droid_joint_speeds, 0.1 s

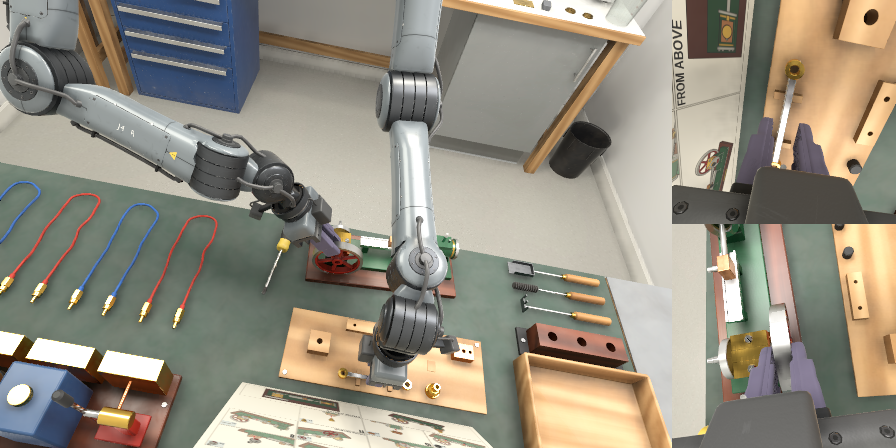R joints 29 16 -72 90 -40 -34 37, 342 133 120, 9 59 -80, 99 -16 0, 16. L joints 28 0 -5 50 -12 -78 -87, 570 199 57, 0 0 -100, -97 23 0, 22. Torso joints 752. Base. Camera 777 13 768, -59 16 -79, 10 99 13

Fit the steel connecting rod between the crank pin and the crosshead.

[0.00, 0.00, 0.00, 0.00, 0.00, 0.00, 0.00, 0.94, 0.13, 0.00, -0.08, -0.44, 0.06, 0.33, -0.01, 0.77, 0.000, 0.000, 0.000, 0.00]
